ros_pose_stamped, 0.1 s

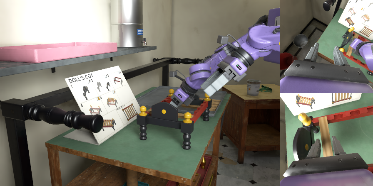R 627 39 881, 51 -31 -80, -51 -86 1, 40. L 542 259 1027, 70 -10 -71, -14 -99 0, 50. Base. Camera 793 993 1204, -5 -97 -25, -100 5 -1
right_pose: {position: {x: 0.6274, y: 0.0386, z: 0.8808}, orientation: {x: 0.914, y: -0.251, z: 0.305, w: 0.087}}
right_gripper: {position: 0.0399}
left_pose: {position: {x: 0.5421, y: 0.2591, z: 1.0271}, orientation: {x: 0.922, y: -0.064, z: 0.380, w: 0.027}}
left_gripper: {position: 0.0503}
base: {forward: 0.0000, left: 0.0000, turn_left: 0.000}

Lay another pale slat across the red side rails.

right_pose: {position: {x: 0.6275, y: 0.0387, z: 0.8848}, orientation: {x: 0.914, y: -0.251, z: 0.305, w: 0.087}}
